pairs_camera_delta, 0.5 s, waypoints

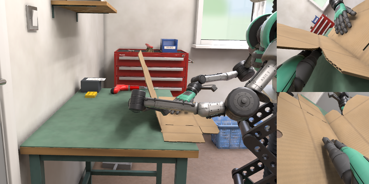R 222 124 1296, -20 98 5, -61 -8 -79, 28, tips 56 104 74, 27 142 98, 6 152 103, -16 142 101, -40 123 85. L 1 115 1092, -18 74 65, -23 61 -76, 29, tips 55 -104 75, 26 -144 97, 4 -153 102, -18 -144 97, -39 -121 88. Base. Camera 1152, 2 -97 -22

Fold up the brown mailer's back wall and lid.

R: position x=+3 y=+13 z=+8 rotation rx=+2.7 ry=+1.3 rz=-3.5 grip=-15 thumb thumb_x=+0 thumb_y=+0 thumb_z=+0 index index_x=-1 index_y=+0 index_z=+1 middle middle_x=-5 middle_y=-16 middle_z=+15 ring ring_x=-2 ring_y=-6 ring_z=+6 little little_x=+0 little_y=+0 little_z=+0 | L: position x=+30 y=-11 z=-8 rotation rx=-1.3 ry=-0.9 rz=+9.1 thumb thumb_x=+6 thumb_y=+0 thumb_z=-4 index index_x=+0 index_y=+0 index_z=+0 middle middle_x=+0 middle_y=+0 middle_z=+0 ring ring_x=+0 ring_y=+0 ring_z=+0 little little_x=+0 little_y=-2 little_z=-3 | base forward=+0 left=+0 turn_left=+0.0
